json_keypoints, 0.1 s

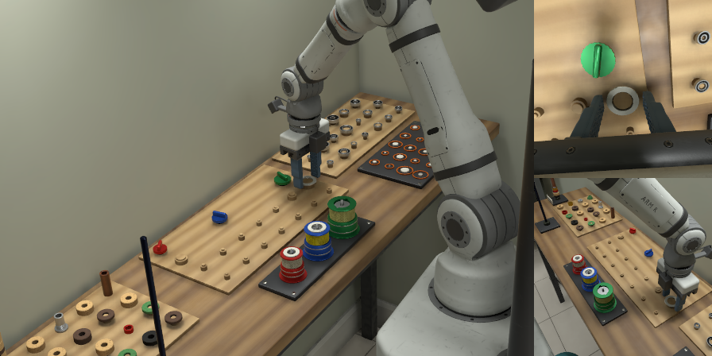R 509 -180 31, 0 0 -100, -17 -99 0, 48. Camera -362 1234 994, 49 -71 -50, -84 -53 -7
{"arm": {"points": [508.4, -180.7, 150.8, 514.4, -147.1, 30.8, 503.1, -213.9, 30.7]}}

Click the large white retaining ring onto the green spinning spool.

{"arm": {"points": [508.1, -180.4, 150.7, 514.5, -147.2, 30.7, 503.1, -214.0, 30.7]}}
